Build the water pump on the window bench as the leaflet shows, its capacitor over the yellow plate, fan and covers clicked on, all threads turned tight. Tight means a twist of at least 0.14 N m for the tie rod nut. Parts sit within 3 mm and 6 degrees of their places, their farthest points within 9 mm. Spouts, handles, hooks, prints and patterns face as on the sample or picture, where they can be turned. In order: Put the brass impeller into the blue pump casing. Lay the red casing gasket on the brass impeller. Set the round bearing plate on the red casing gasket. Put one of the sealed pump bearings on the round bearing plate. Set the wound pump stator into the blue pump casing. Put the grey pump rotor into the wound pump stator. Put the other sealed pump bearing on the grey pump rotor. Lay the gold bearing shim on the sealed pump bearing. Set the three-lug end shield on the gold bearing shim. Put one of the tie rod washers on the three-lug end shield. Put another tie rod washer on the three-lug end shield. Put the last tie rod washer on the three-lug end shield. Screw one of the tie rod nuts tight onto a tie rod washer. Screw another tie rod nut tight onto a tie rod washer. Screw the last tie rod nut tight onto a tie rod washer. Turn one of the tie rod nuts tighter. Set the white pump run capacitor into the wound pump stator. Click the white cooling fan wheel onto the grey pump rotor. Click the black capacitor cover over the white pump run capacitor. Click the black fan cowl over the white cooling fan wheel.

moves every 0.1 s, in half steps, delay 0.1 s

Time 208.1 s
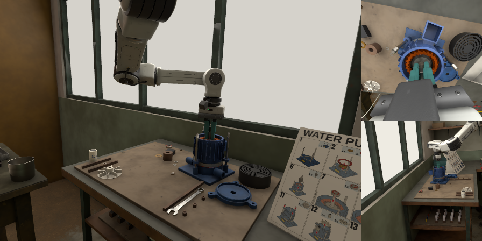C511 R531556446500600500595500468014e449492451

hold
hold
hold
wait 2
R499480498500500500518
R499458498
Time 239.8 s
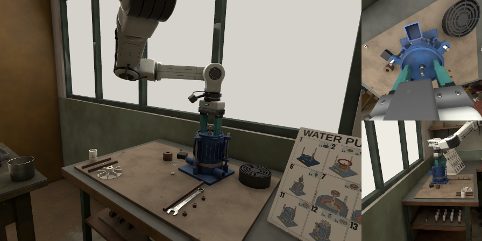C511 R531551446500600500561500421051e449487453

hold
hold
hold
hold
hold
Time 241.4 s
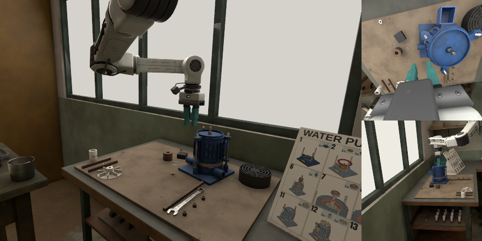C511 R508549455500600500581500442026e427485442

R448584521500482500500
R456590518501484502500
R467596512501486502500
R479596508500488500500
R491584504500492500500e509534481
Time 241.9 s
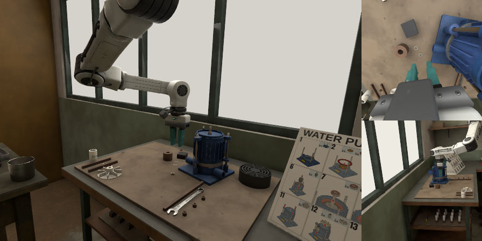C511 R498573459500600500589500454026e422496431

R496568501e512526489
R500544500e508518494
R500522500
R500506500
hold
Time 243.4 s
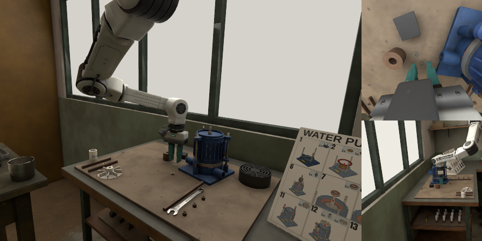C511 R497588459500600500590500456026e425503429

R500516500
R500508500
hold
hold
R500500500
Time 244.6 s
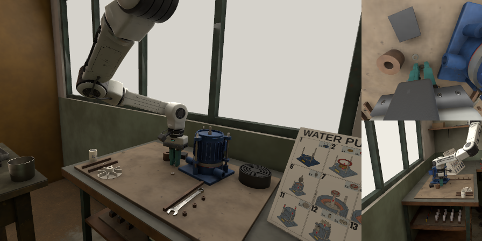C511 R497591459500600501590500456013e426504428

hold
hold
R500480500
R502458499500502500500
R504432495500506500500
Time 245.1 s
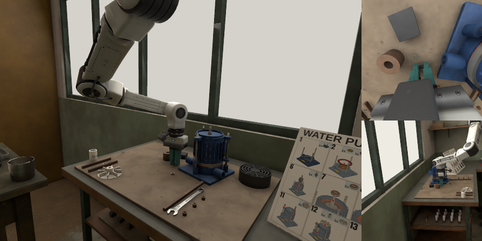C511 R497588459500600501589500455013e424502428

R507412490498508501500
R513400483498510501500e489452525
R519400476500512500500e493452528
R526404468500516500500
R530408460498518501500
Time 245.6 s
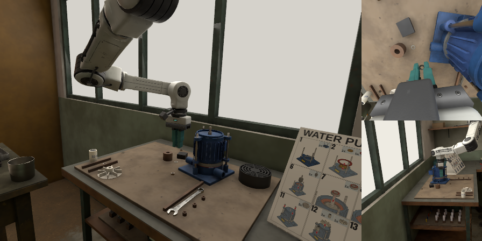C511 R501564455500600501585500447013e422490434

R537416453498520501500
R543424446500522500500
R549436439500526500500
R552452435500528500500
R544478445500526500500e549496536
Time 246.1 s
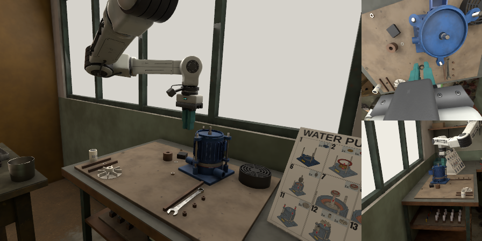C511 R512543440500600501572500430013e431485445

R530502460497520500500e537502523
R516514478497512500500
R507514492500508500500
hold
R500502500
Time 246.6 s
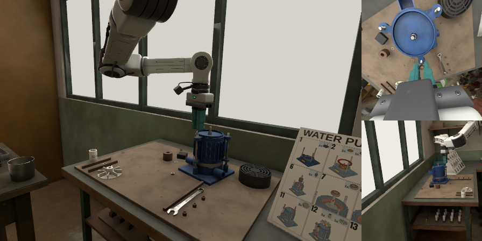C511 R518544433500600500561500421013e437486448

hold
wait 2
R500512500
R501522502
R501520502
R501512502
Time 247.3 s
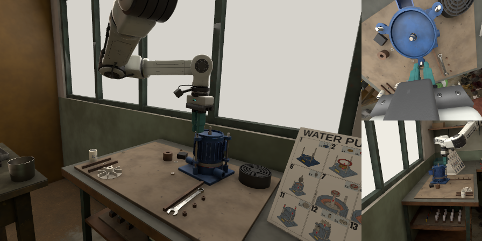C511 R518547433500600500561500421013e437487447

hold
hold
hold
R500508500
R500518500
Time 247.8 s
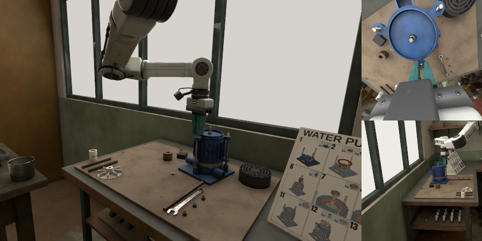C511 R518549434500600500561500421013e437488447

R500516500
R500508500
R500504500
hold
hold
R500502500500500500510
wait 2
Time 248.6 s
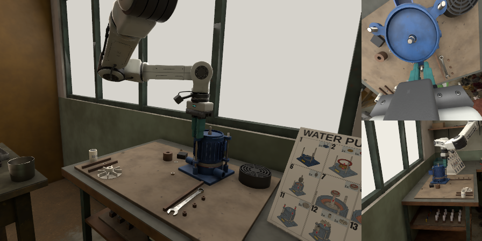C511 R518551434500600500561500421013e436489446

hold
hold
hold
hold
hold
R500482500500506500500
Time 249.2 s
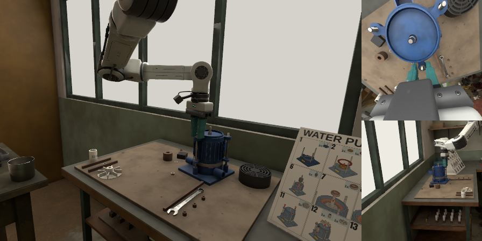C511 R518551434500600500561500421023e436489446

R496464505499514498500
R485462523500528500503
R473474545500544500500
R463500562500556500500
R456528575500560500500
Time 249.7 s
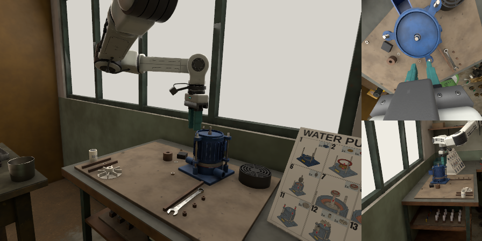C511 R513545442500600500534500406026e431479447

R454552576500558500500
R458564571500552500500
R462574563500548500500
R467582556502544499500e498510494
R473588547502542499500
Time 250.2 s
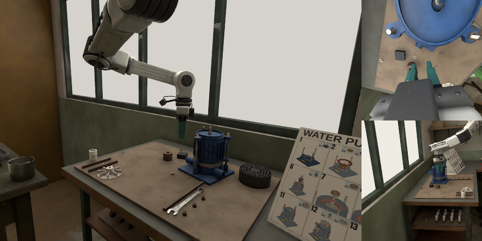C511 R502563461500600499487499401026e426478444

R478590538500538500500
R485584523500530500500
R491568514502522499500
R496544505502512499500
R498522501501506502500
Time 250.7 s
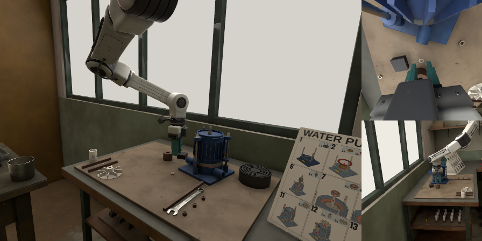C511 R498583467501600499463500407026e429486443

R500508500
hold
hold
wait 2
R500512500
R502526499
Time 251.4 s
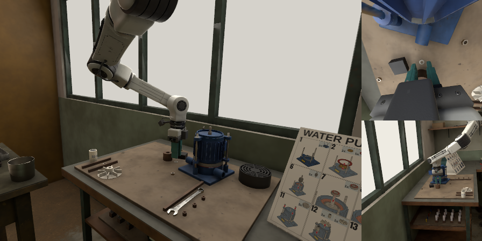C511 R498584467500600500462500407026e430487443

R500528497
R500524500502500499500
R500516500
R500508500
hold
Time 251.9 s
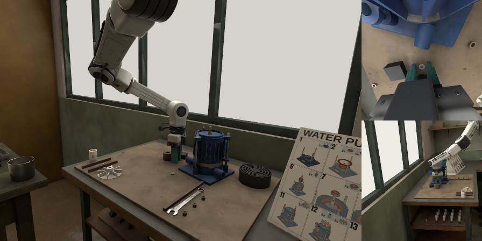C511 R498591467500600500462500407026e431490442

hold
hold
R500500500500500500474
hold
hold
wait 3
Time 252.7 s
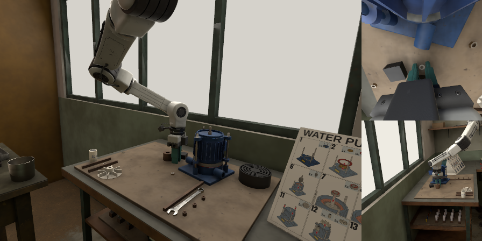C511 R498591467500600500462500407014e431490442

hold
hold
hold
hold
R500480500
R502456499
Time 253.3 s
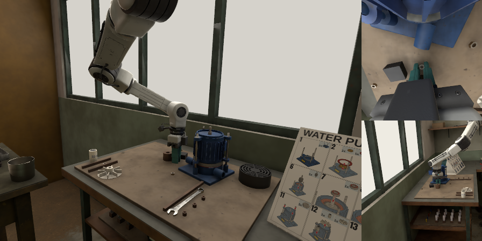C511 R498591467500600500462500407013e431490442

R502428499
R505410496e482444513
R514400492e487440517
R527400485e496446518
R539404479e509452523
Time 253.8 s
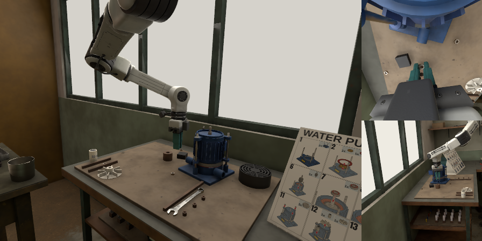C511 R501569466500600501462501407013e427476446

R550410473e523458528
R561420468e535470531
R568428465e546472536
R573436461
R579444459
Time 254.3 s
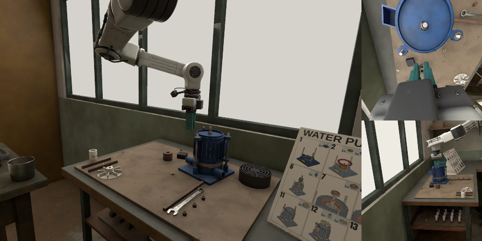C511 R516546458500600501462501407013e438467454

R584454456
R589466452
R592482453e600504531
R590498454e601506525
R572520462
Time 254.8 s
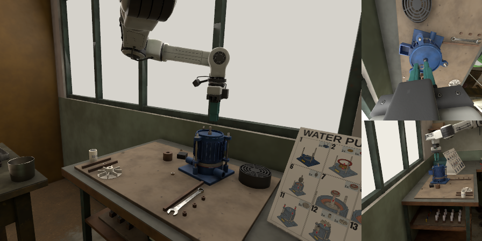C511 R540537445500600500462500407013e463467463

R548536475
R523534488
R508522494
hold
R500502500
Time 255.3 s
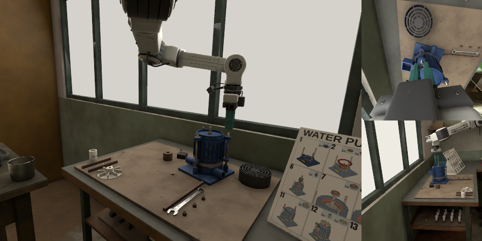C511 R549544440500600500462500407013e470472463

hold
hold
hold
R497510500
R497520500
R498520501
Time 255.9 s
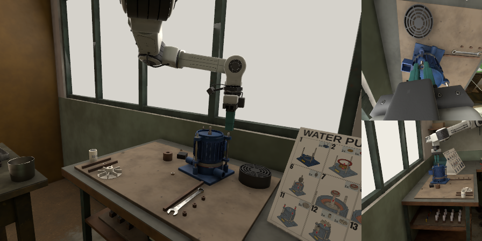C511 R548546440500600500462500407013e470474463

R498512501
R500506500
hold
hold
R500498500
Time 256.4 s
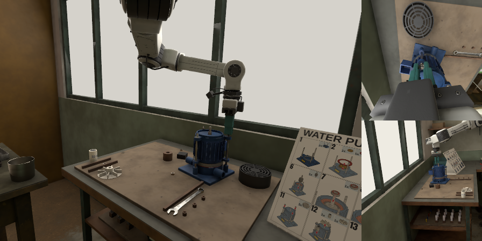C511 R548548441500600500462500407013e470475463

R500500500
R500508500
R500516500
R500514500
R500510500
hold
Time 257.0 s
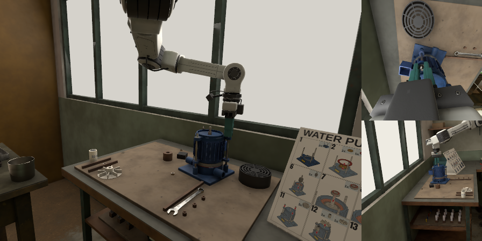C511 R548551441500600500462500407013e470476462

hold
R500500500500500500510
hold
hold
hold
hold
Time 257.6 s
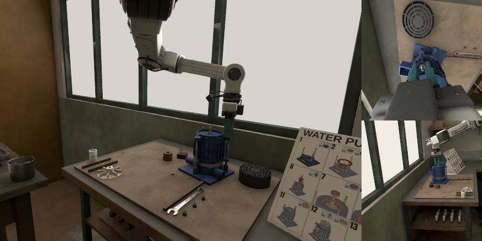C511 R548551441500600500462500407023e470476462

hold
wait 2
R497480500
R491458502500502500503
R469440512500504500500
R443434524500506500500e436446500
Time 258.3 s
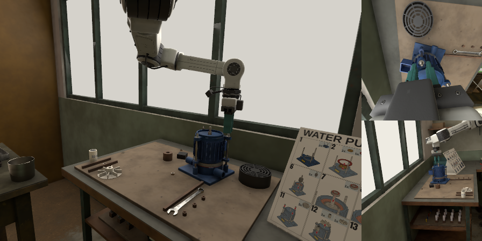C511 R546544442500600500461500408026e467472463

R419452535500508500500e405458488
R405476540500508500500e388500468
R398498543500508500500e385516455
R398510543500508500500e393502452
R399520542498506501500
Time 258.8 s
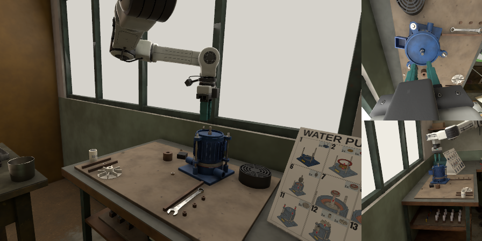C511 R521538452501600501454501411026e438468455

R400524543498506501500
R400528543500506500500
R401532541500506500500
R404536541501506502500
R404538541501506502500e446494450
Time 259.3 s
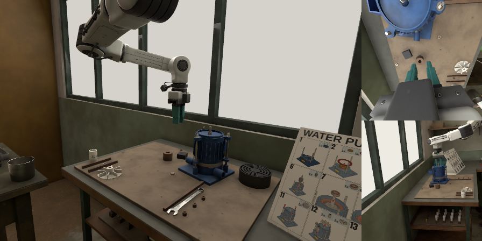C511 R494546464500600500449500414026e417468440

R404540541500504500500
R404540541500504500500
R407544539500506500500
R408546540500506500500
R408548540500506500500
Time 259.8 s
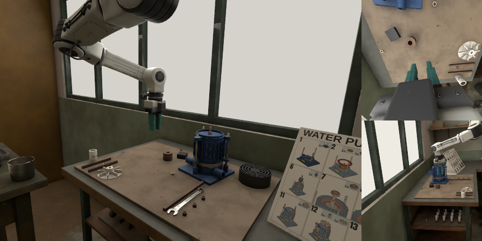C511 R468558475501600499445500416026e407470428

R408548537501506502500
R410550536503506500500e491516482
R411552538503506500500e497522485
R411556538500506500500e503530490
R416560534500506500500
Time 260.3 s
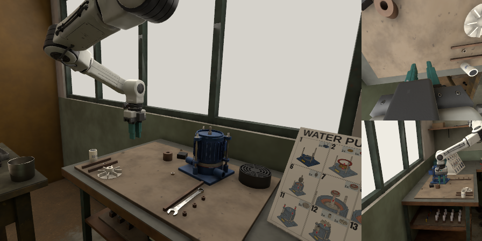C511 R444572485501600499441500420026e405477422

R428558530501506502500
R446550525501506502500
R469534515
R488520507500504500500
R497508502
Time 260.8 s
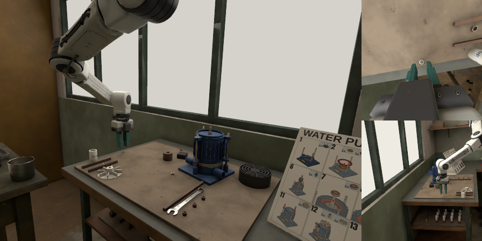C511 R431584491500600499437500422026e409485423

hold
hold
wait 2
R502512499
R502524499
R502528499
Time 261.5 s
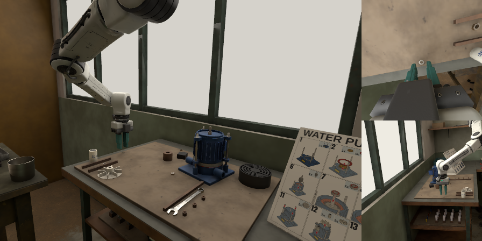C511 R432586491500600499437500423026e410487423

R500524500503500500500
R502516499
R500508500
hold
hold
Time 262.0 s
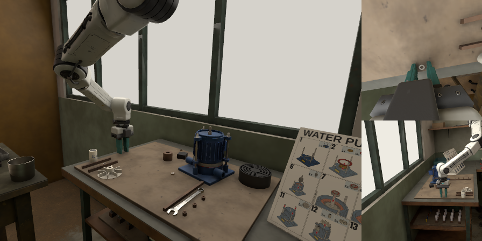C511 R432591491500600500436500423026e411489423

R500500500
hold
R500500500500500500474
hold
hold
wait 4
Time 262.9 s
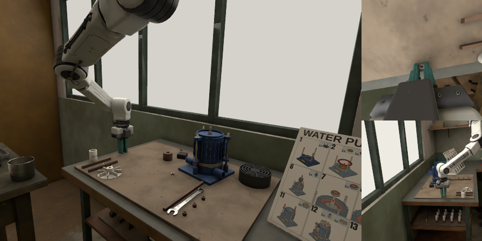C511 R432591491500600500436500423013e411489423

hold
R508480497500502500500
R522460493500504500500
R547444486500506500500e484458505
R572438480499508498500
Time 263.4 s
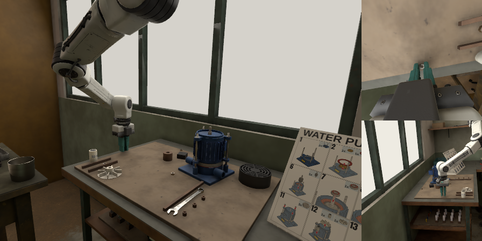C511 R435585490500600501435501424013e408484423

R587436476499508498500
R593440474498508501500
R597442473498508501500
R597446473500508500500e512470531
R596448472499508498500e518472534
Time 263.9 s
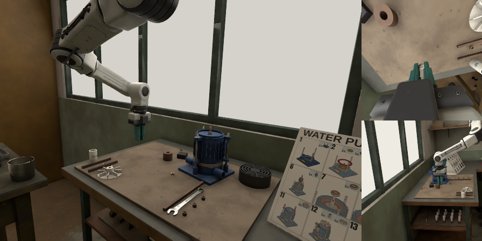C511 R459569483500600501429500429013e409475428

R598450471499508498500e523474538
R599450472499506498500
R600452474500506500500
R600454471500508500500
R602456470500508500500
